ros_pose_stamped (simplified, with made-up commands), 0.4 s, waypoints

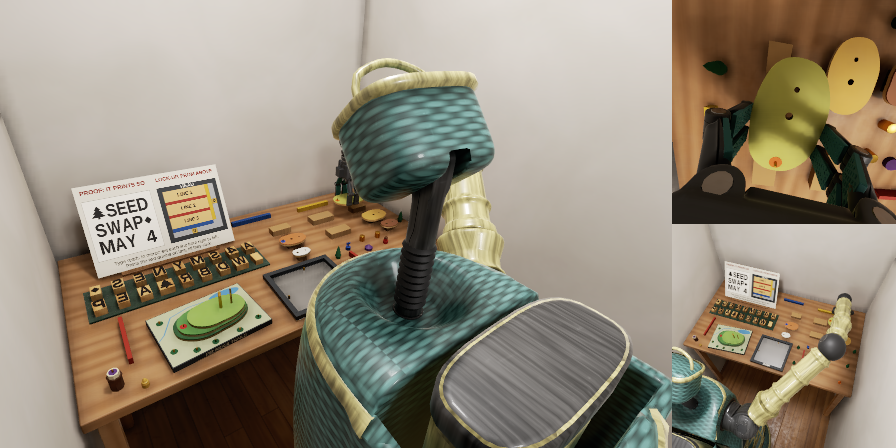R 854 -534 86, 0 1 -100, -99 16 0, 83. Base. Camera -219 348 740, 69 -54 -49, -59 -80 5
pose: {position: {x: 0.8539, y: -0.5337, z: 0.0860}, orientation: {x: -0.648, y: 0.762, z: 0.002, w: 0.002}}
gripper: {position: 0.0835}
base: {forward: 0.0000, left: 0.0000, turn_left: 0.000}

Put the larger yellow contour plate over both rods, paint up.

pose: {position: {x: 0.7907, y: -0.3893, z: 0.1128}, orientation: {x: -0.663, y: 0.749, z: 0.003, w: -0.002}}
gripper: {position: 0.0699}
base: {forward: -0.0001, left: 0.0000, turn_left: 0.000}
